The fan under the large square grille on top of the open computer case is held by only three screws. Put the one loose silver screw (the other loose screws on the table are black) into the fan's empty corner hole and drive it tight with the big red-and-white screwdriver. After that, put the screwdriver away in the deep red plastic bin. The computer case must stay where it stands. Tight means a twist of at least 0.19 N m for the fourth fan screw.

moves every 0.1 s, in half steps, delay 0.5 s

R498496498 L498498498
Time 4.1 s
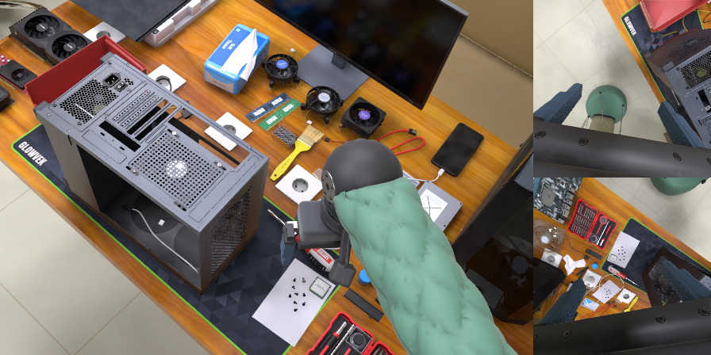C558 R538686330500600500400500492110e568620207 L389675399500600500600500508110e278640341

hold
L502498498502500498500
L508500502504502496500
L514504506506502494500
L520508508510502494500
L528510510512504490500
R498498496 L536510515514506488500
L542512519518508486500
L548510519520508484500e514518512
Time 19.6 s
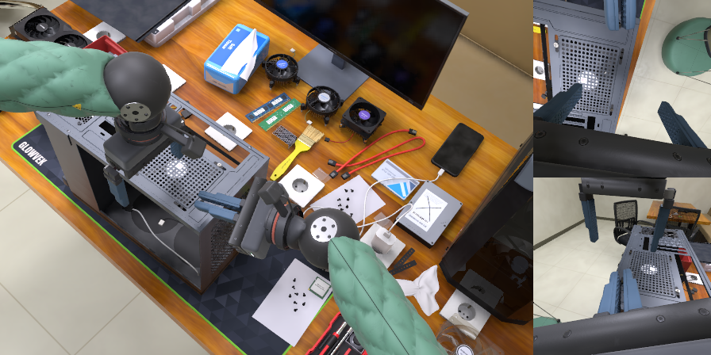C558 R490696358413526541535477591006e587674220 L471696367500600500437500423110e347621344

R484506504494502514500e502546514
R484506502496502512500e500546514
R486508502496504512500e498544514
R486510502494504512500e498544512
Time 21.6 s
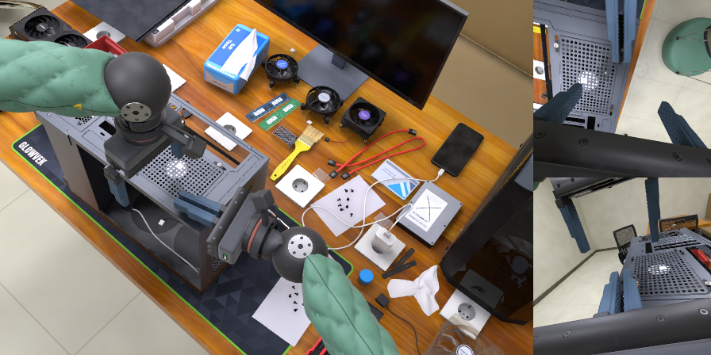C558 R482704362410505544544500590006e587704225 L471696367500600500437500423110e347621344

R498498498
R498500498
R498502498
R498502498
R496502498
hold
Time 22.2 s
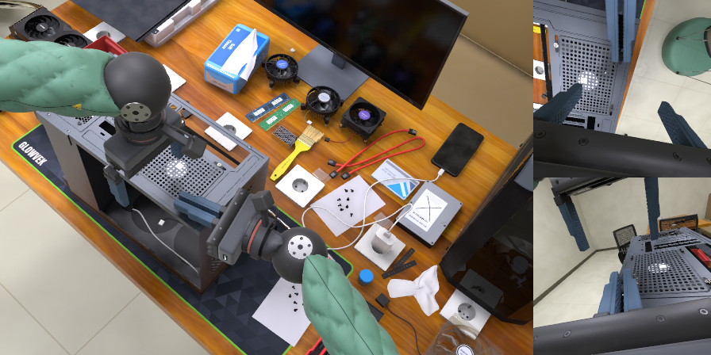C558 R481704362410505544544500590006e587704225 L471696367500600500437500423110e347621344

R498498498
R498498498
hold
hold
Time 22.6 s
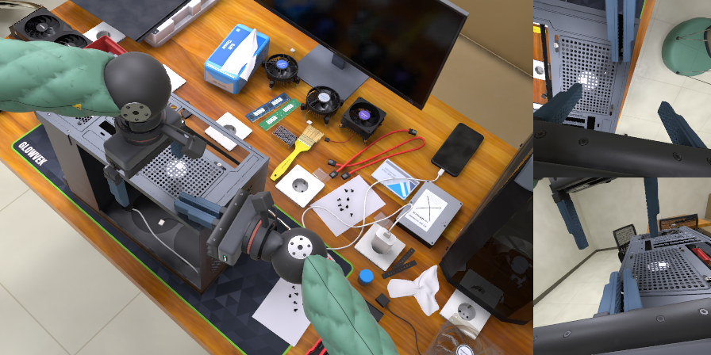C558 R481706363410505544544500590006e587704225 L471696367500600500437500423110e347621344

R498498498500500500524
hold
hold
hold
hold
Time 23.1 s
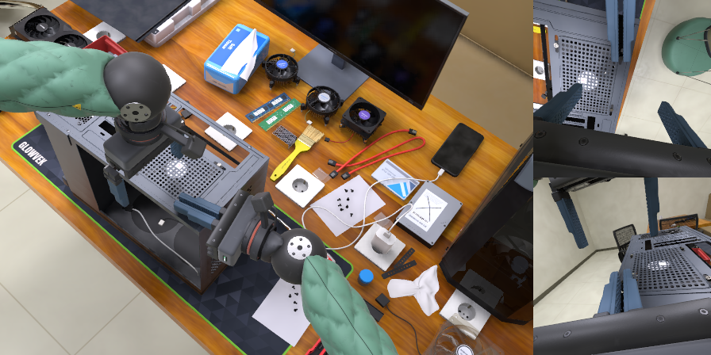C558 R481706362410505544544500590006e587704226 L471696367500600500437500423110e347621344

hold
R512486490510498488500 L502474498
R530476486522496474500e498506486 L508452500
R558470483535490457500e498504480 L512430502
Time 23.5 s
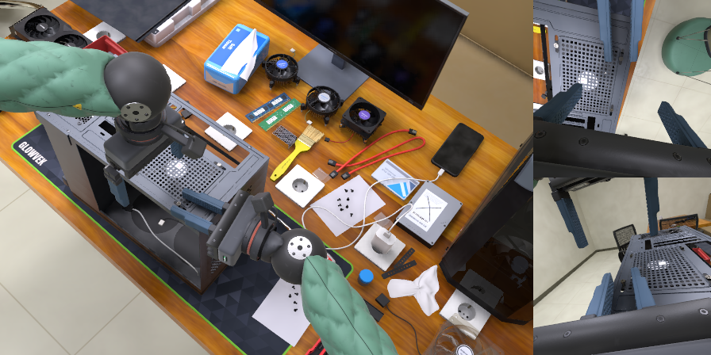C558 R481706363410505544544500590030e587705226 L471696367500600500437500423110e347621344

R578476485541482445500e498504492 L512422502
R592496493545472439500 L514408504
R594518503543464441530 L516406504
R590538509543458445500 L518402506
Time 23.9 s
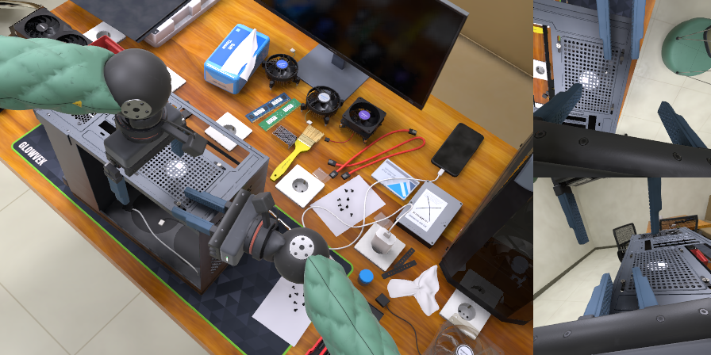C558 R483705362410507544543493590030e587704225 L471693368500600500437500423110e347620344

R582552511541452447500 L516402504
R570564513541450449500 L514406502
R562570517541448453500e505474558 L514414500
R556574523543446453500 L512424500
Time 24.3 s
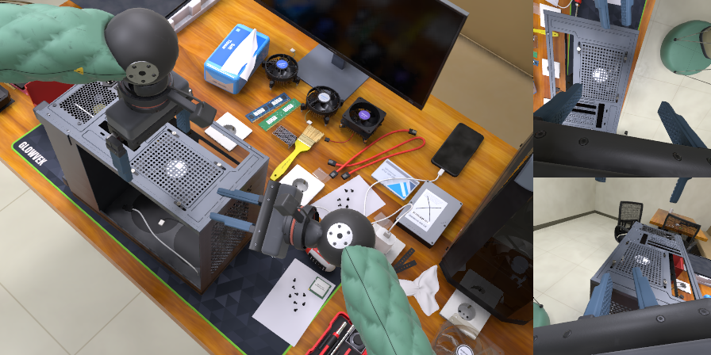C558 R500703360412530536519454587030e587706221 L475677368500600500437500423110e350615340

R552574529543446453500 L508440502
R547570537543446453500 L502466500
R545568545541446453500 L498486498
R545566549541446451500
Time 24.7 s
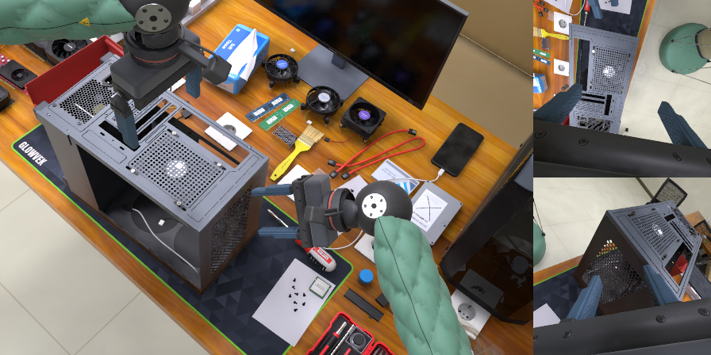C558 R517715363418554520472432568060e588701228 L479658370500600500437500423110e355609335

R543566549539448451500
R539572545535446451500
R535580539529444448500
R530586528523442448500
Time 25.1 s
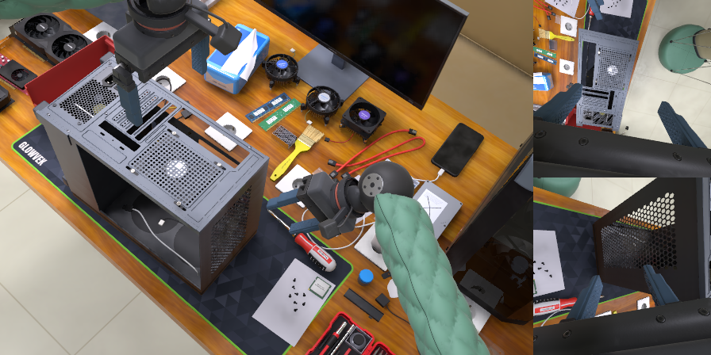C558 R528730370434574510430434526060e588696238 L480648371500600500437500423110e359606332

R524586520517440450500
R516582512511442456500
R510570506507450466500
R504552500502462478500
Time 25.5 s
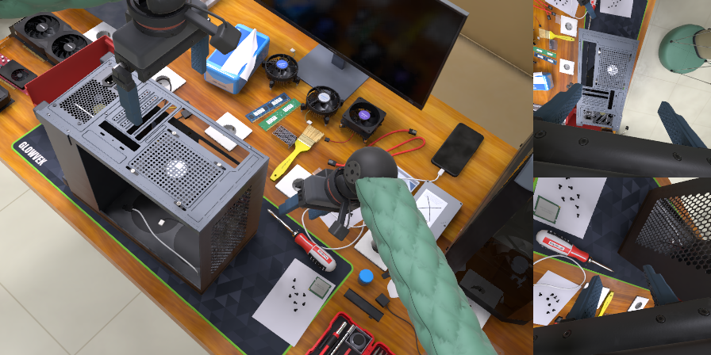C558 R537745380458590510410461480060e588689249 L480648371500600500437500423110e359606332

R502534498500472486500
R500514498500486492500
hold
hold
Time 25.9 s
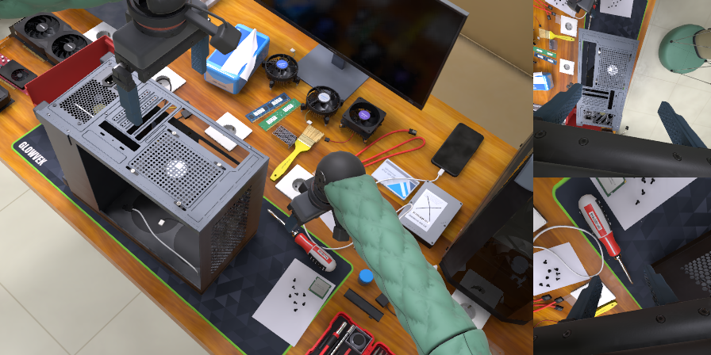C558 R542763384485599509419493441060e587686259 L480648371500600500437500423110e359606332

hold
R500510496500500500473
R502524492
R502536492
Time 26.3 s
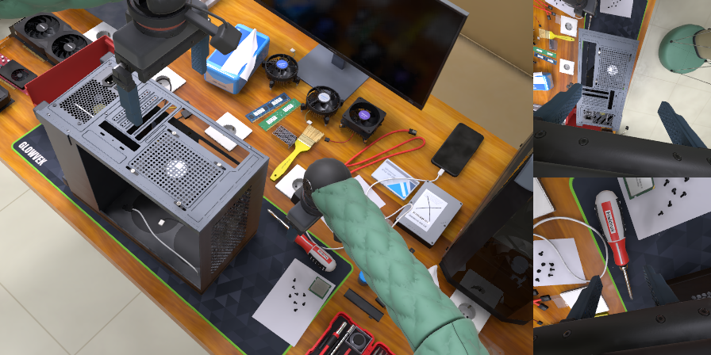C558 R543770384493599507430500428060e586685263 L480648371500600500437500423110e359606332

R500540494
R500540496
R498534496
R498524496
R498512498
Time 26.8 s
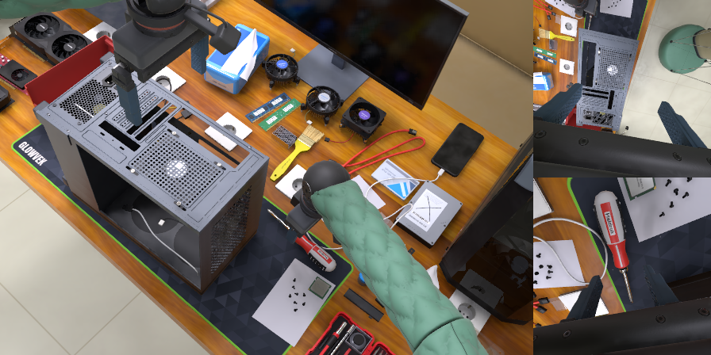C558 R543773384493599507430500428050e586685264 L480648371500600500437500423110e359606332

R498504498
hold
hold
R498496498500500500467
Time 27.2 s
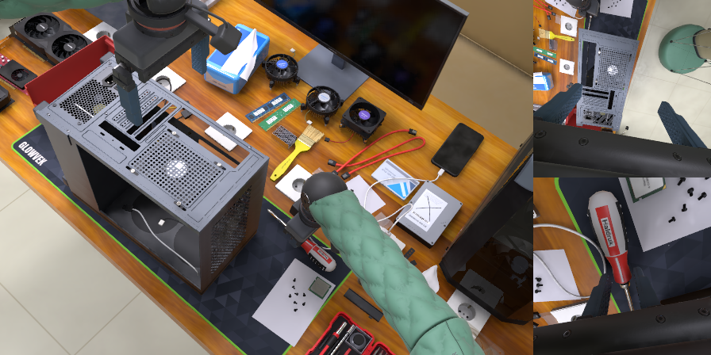C558 R543782383493600507430500429033e585686265 L480648371500600500437500423110e359606332

hold
hold
hold
hold
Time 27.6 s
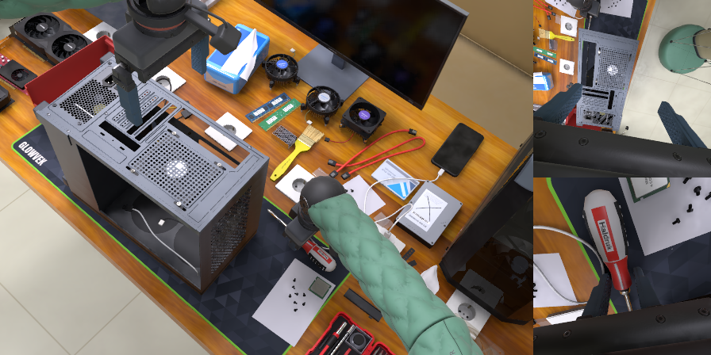C558 R543784383493599507430500429033e585686266 L480648371500600500437500423110e359606332

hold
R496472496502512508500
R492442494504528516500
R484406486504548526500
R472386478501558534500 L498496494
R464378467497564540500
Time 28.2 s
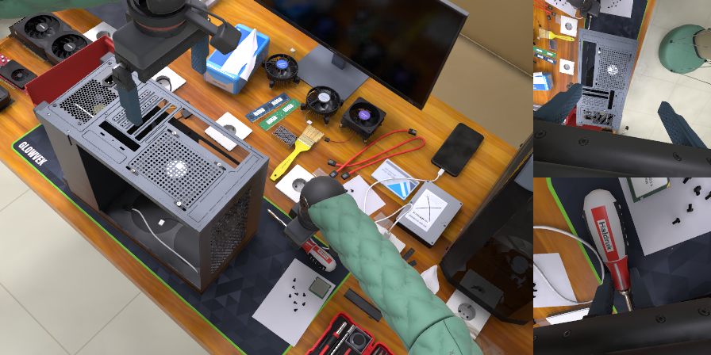C558 R543784383493599507430500429023e585686266 L480648371500600500437500423110e359606332

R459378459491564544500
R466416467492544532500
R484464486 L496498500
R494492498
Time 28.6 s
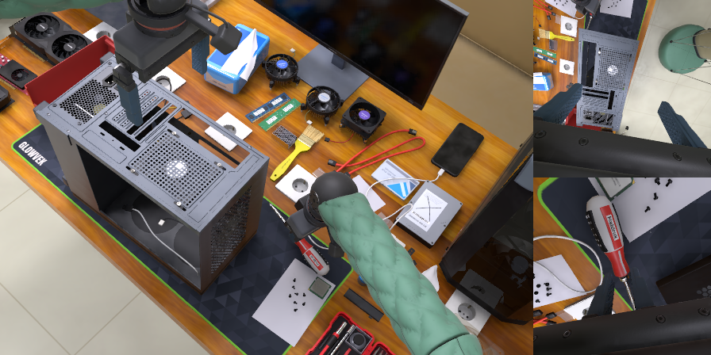C558 R541771382482598512415491447019e587687259 L480648371500600500437500423110e359606332

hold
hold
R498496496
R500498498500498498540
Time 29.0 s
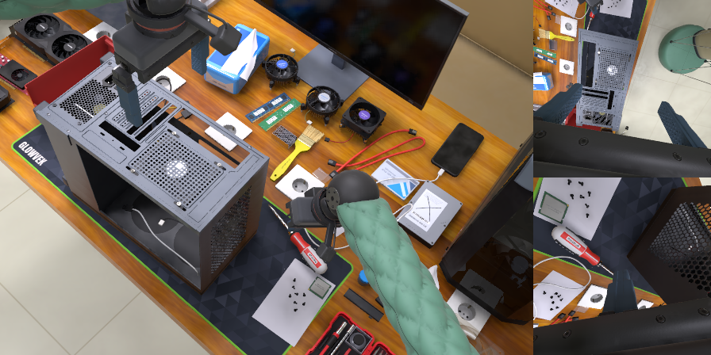C558 R534751375465592519407468482000e588690244 L480648370500600500437500423110e359606332

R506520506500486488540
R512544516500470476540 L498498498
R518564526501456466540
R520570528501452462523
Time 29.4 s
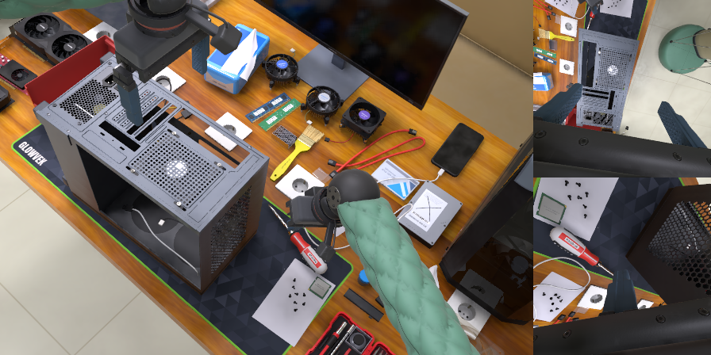C558 R535751376464592518407467482000e589690244 L481648371500600500437500423110e359606332

R522568526501454462500
R518556520500462468500
R510530512500476480500
R502506502
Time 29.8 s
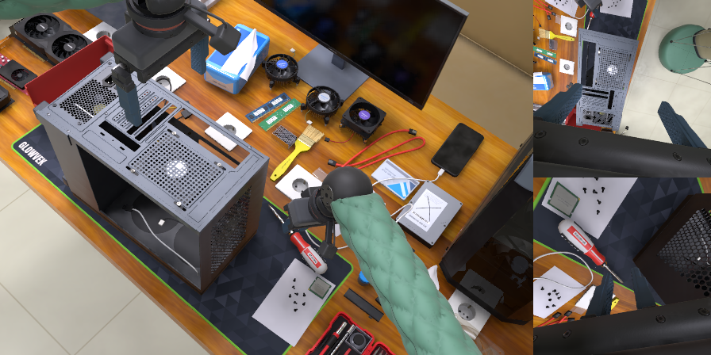C558 R536757378472595514408478468038e588689248 L480648371500600500437500423110e359606332

hold
hold
L498498498
hold
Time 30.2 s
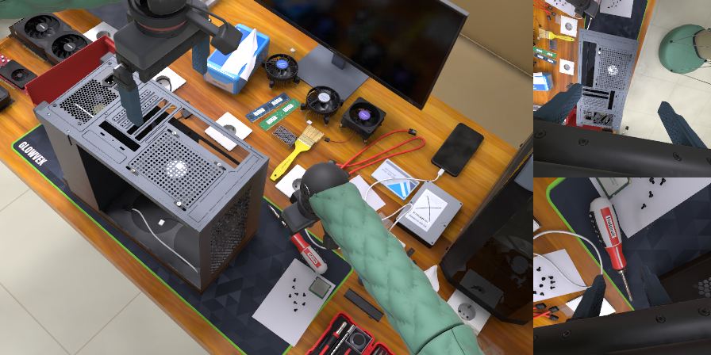C558 R541771384492599508419499442050e586687262 L481648371500600500437500423110e359606332

R498502500500500500486
R498514500
R498528500 L496496496
R498538498
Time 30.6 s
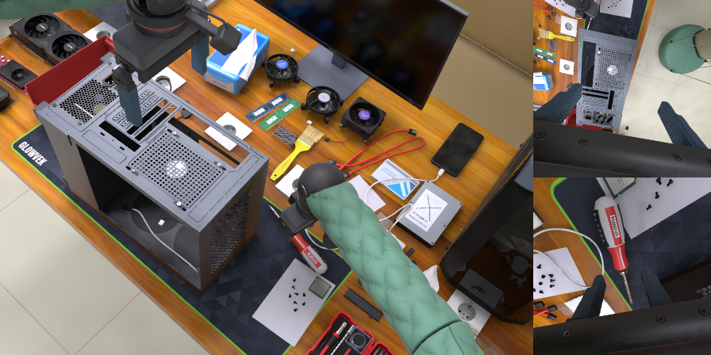C558 R541772384494599508420500440050e586686263 L480648371500600500437500423110e359606332

R498538498
R500536498
R500528498
R498516498502498500500
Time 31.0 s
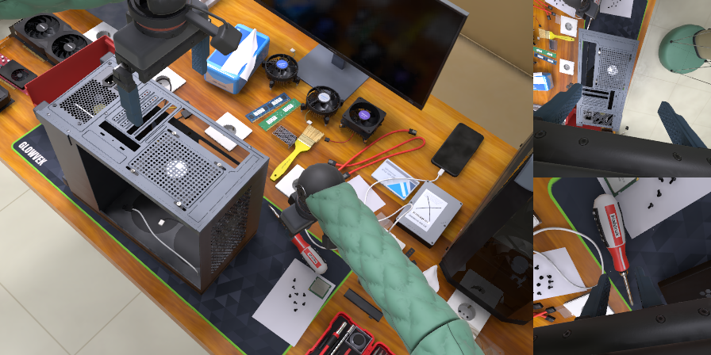C558 R541774384493599508420500440036e586686264 L481648371500600500437500423110e359606332

R498506498
R498500496
hold
R498496498500500498464
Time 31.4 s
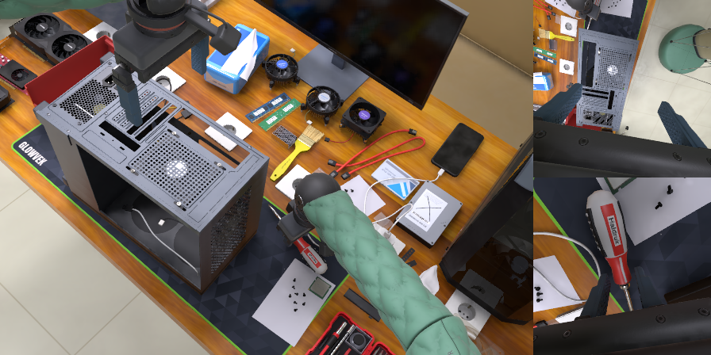C558 R541783384494599508420499441036e585687266 L480648371500600500437500423110e359606332

hold
R498496498500500500500
R498496498
hold
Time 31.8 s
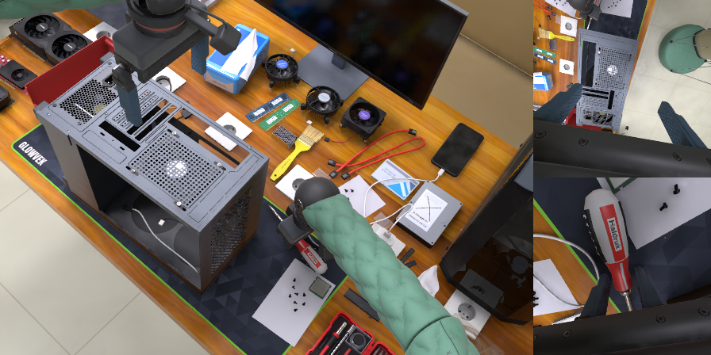C558 R541785384493599509420500440036e585688266 L480648371500600500437500423110e359606332

hold
R498488498
R498478498
R498464498
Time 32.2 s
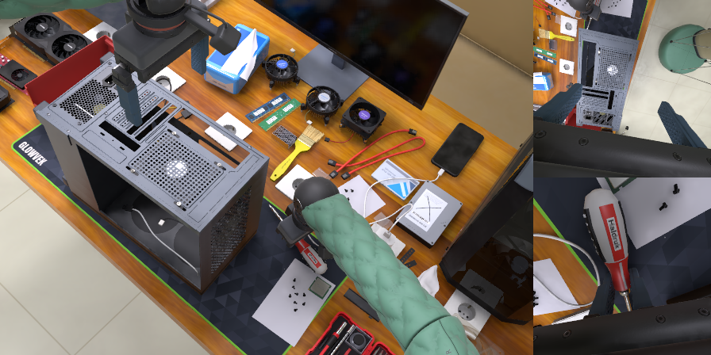C558 R541785384494599509420500440022e585687267 L480648371500600500437500423110e359606332

R498454498500502500500
R496446498502514506500
R494436494502526514500
R488414488502542526500
R482392482499552536500
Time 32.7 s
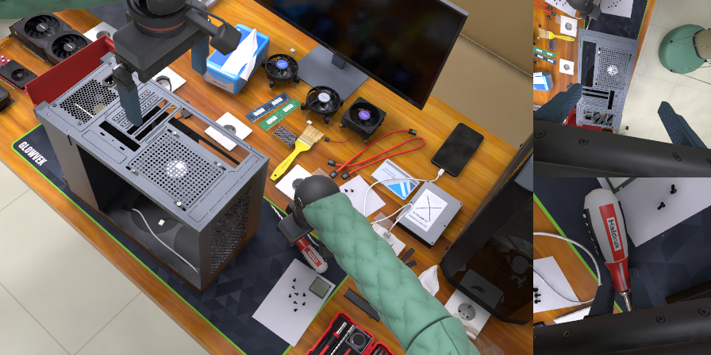C558 R541782384494599509420500440022e585687266 L480648371500600500437500423110e359606332

R476382474493556542500
R472382468485556544500
R467382463479554544500e503508464 L498498498
R463382459473552546500e502514468 Le524518504
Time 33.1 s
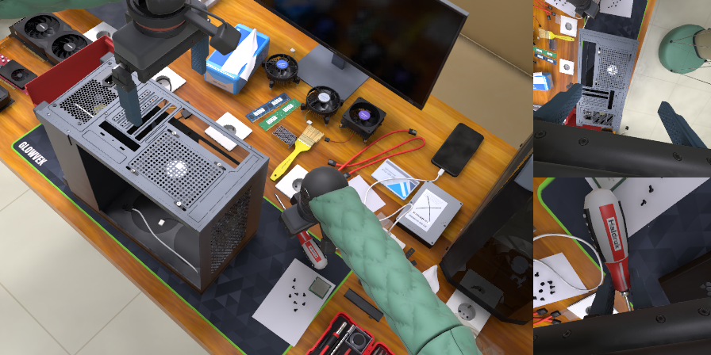C558 R540771384488599511413495450022e586687262 L480648371500600500437500423110e359606332

R459384459471550546500
R455384461467550546500
R453390459465550543500
R453394463467548542500
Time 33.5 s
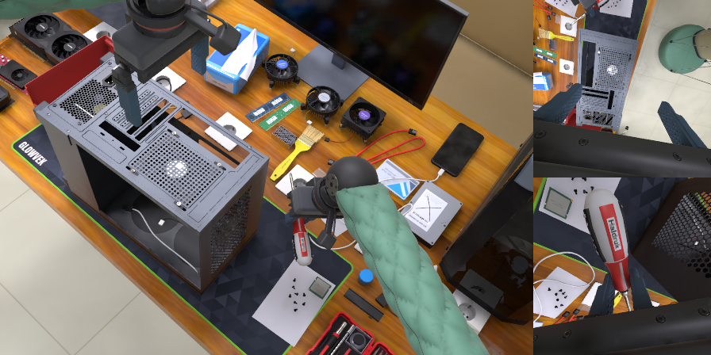C558 R536748378466593514406467489022e588688250 L480648370500600500437500423110e359606332

R453392463467550542500e500514468
R455396463467550542500e498522470 L496496496500504500460
R457398461467552544500 L498496496500518500460
R457398461469552546500 L498496496500536500460
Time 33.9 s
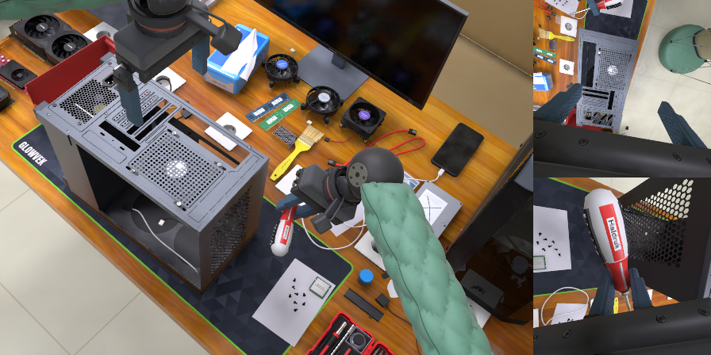C558 R527725371443581513424442530022e589691241 L481648371500600500437500423110e359607332

R453404465471548546500 L498498496500552500472
R444410473471546546500 L496496498500560498500
R424428497471544550500e498508486 L496496498500558498500
R406446521471542554500e500500510 L496496498502548500500
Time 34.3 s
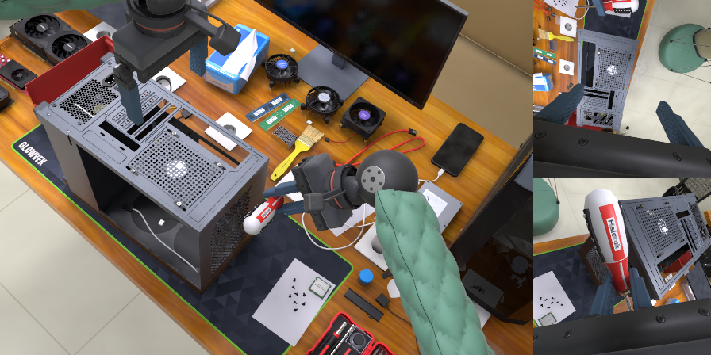C558 R518704363427566520461437567022e589694234 L480648370500600500435500424094e359607332

R397464540471536556500e504486530 L498498498502528500500
R397476548469530556500e505478544
R409484547471522552500 L498496496
R421486541473516546500
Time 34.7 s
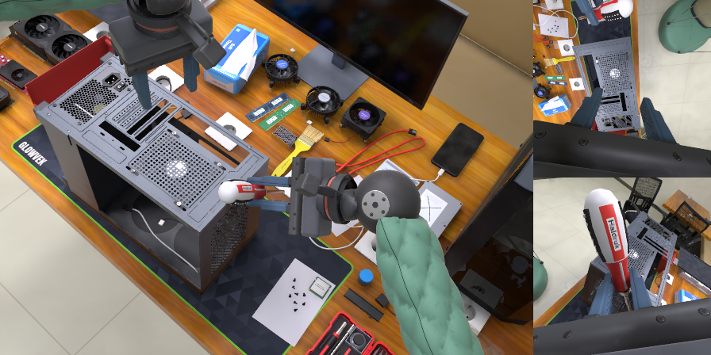C558 R508685357419547535507448585022e588697224 L480648370500600500412500453055e359610335

R444492529479510534500 L496496494500500500500
R462496517488506522500
R480496508 L498496496
R492496500
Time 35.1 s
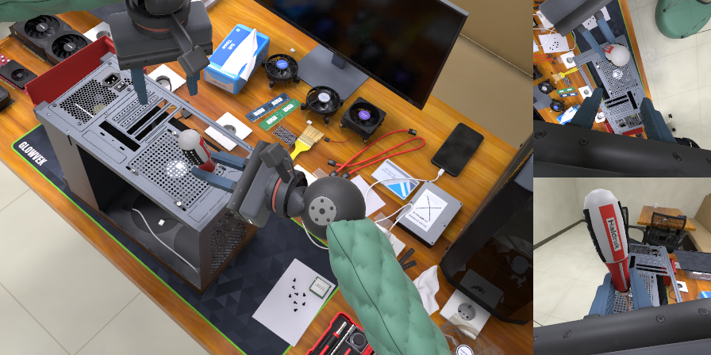C558 R488679366415523547543478588022e588696228 L480648371500600500405500469055e359612336

R496496498500500500500
hold
L496500498500500500489
L496518498
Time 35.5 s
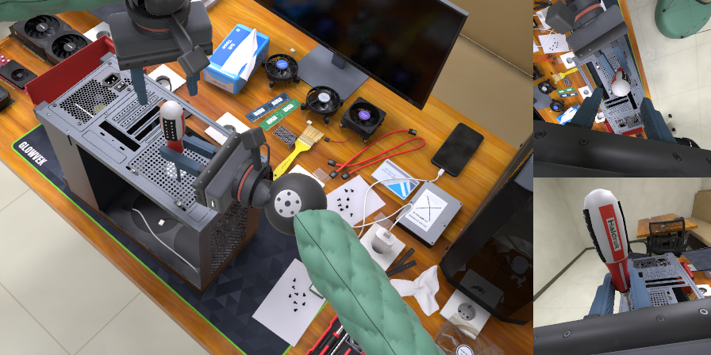C558 R478678372414511551551499586022e589692237 L480648370500600500405500469055e359612336

L498542498
L498564498
L498574498
L498574498
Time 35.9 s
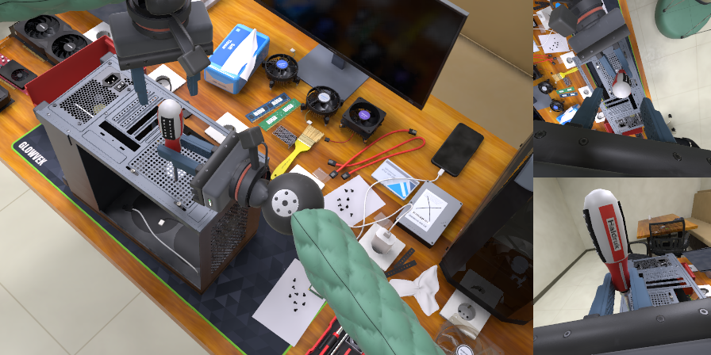C558 R477678372414511551551500586021e589691238 L480648370500600500405500469055e359612336

L498564496
L498548496
L498532498
L498518498
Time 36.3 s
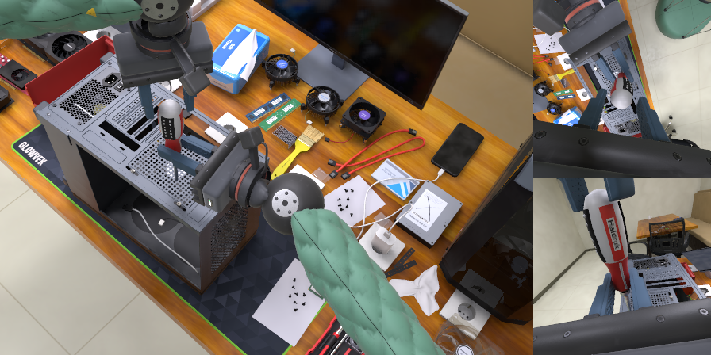C558 R478678372414511551551500586021e589691238 L480658371500600500405500469044e358615338

L498508496
hold
hold
L496496498500500498460
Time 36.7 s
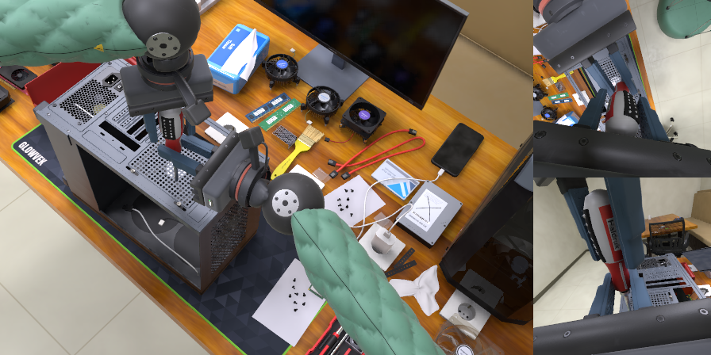C558 R478678372414511551551500586021e589691238 L481671371500600500405500469044e356620342

L496496498500500498460
L496498498502500500460
L498498498502500500490
L498498498500500500490
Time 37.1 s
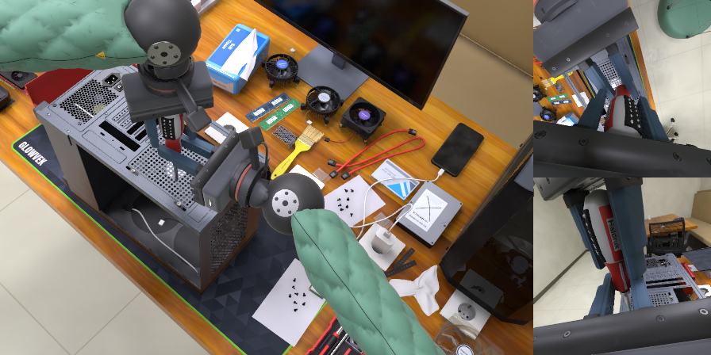C558 R477678372414511551551500586021e589691238 L481673370500600500405500469044e356621343

L498496498500500500490
hold
hold
hold
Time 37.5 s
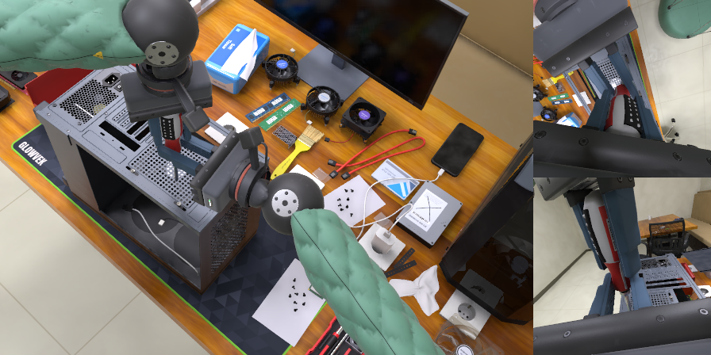C558 R477678372414510551551499586021e589691238 L480673371500600501405501469032e356621343

hold
R498496498500500500521
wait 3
R496496496
hold
R504496492
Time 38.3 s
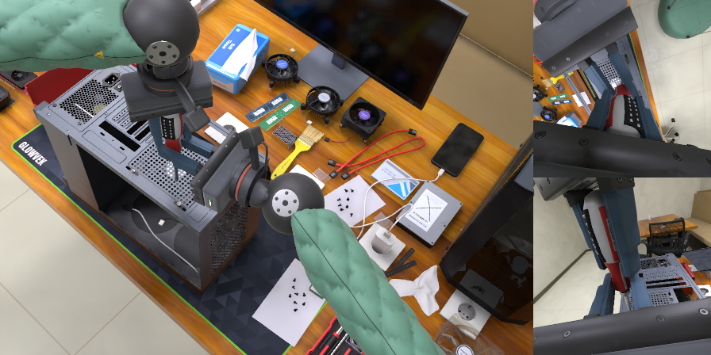C558 R477678372414511551551500586021e589691238 L481673371500600500405501469032e356621343

R520496484
R540496473
R559494461
R567494455e495536436 L498496496
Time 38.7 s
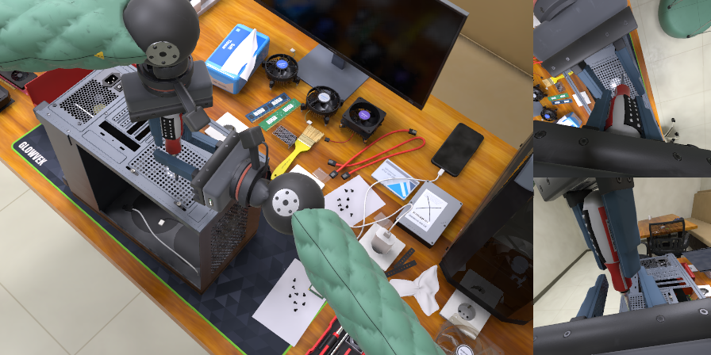C558 R478678372414511551551500586042e589691238 L481673371500600501405501469032e356621343

R563496457
R546498469
R530496480
R514498488
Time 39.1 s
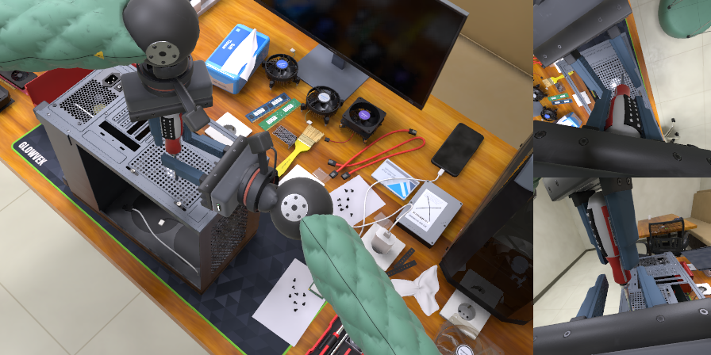C558 R482678370415511551551500586042e589693233 L481673371500600501405501469032e356621343

L496498498
hold
hold
hold
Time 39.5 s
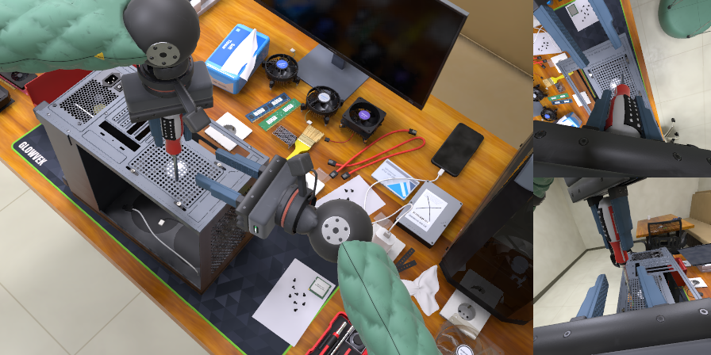C558 R495678362415510551551500586042e587700220 L481673370500600501405501469032e356622343

hold
L498496498
hold
R496496498
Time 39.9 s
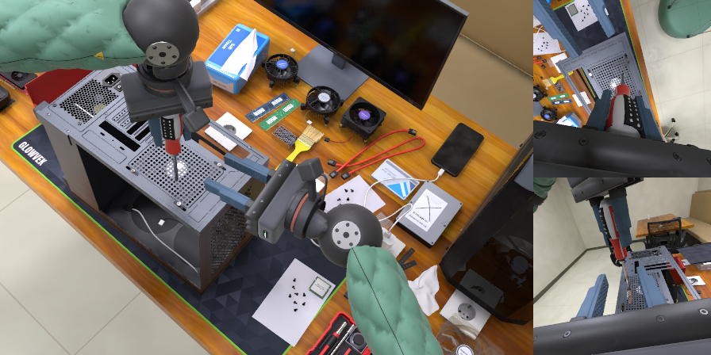C558 R497678361415511551551500586042e587701218 L480673371500600501405501469032e356622343

hold
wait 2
L498498492500484500506
L498498486500466500500
L498500482500450500500
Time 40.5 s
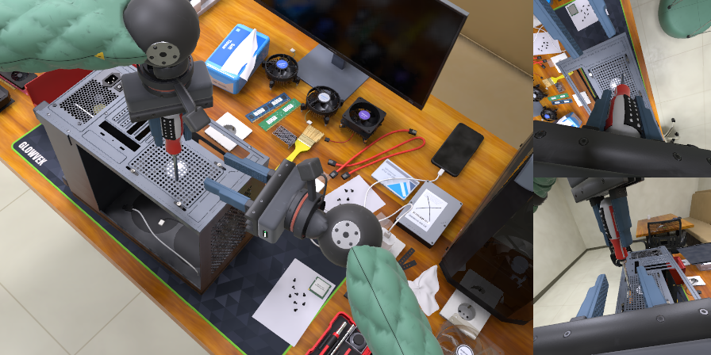C558 R497678361414511551551500586042e587700218 L481673371500600501405501469032e356622343

L500500480500440500500
L500502478500436500500
L500502478500434500500
L498500478500432500500
L498500478500436500500
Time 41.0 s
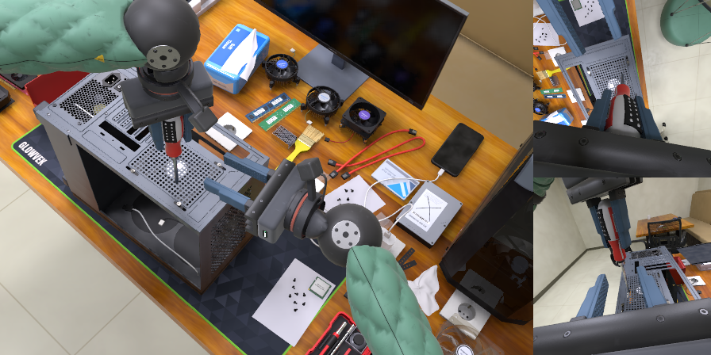C558 R497678361414511551551500586042e587700218 L481673369500600501411500454032e356620342

L498500480500446500500
L500502484500458500500
L500502492500476498500
L498504496
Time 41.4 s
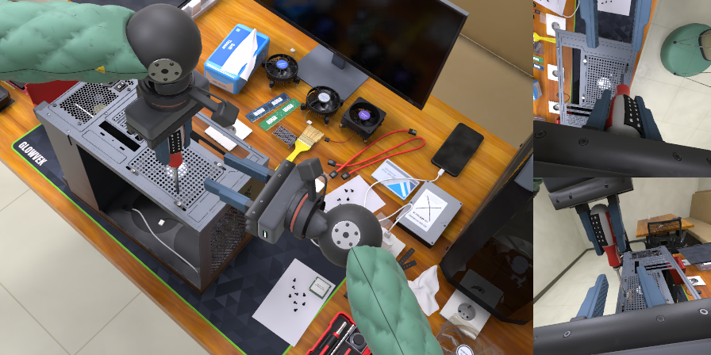C558 R497678361414511551551500586042e587701218 L481675365500600501441500419032e356615338

L496502498
L496500496500500500500
hold
L498496496
